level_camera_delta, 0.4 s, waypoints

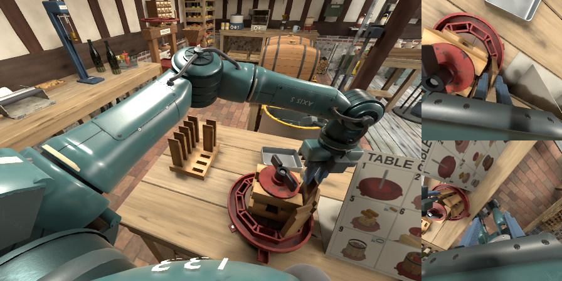R 347 161 31, 1 100 -1, 56 -1 -83, 52. L 272 362 269, 1 100 -1, 100 -1 -2, 18. Base. Head 29 40. Camera 530, 0 64 76, 100 0 0

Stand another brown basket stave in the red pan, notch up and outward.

L496460504500479500500 B500500500
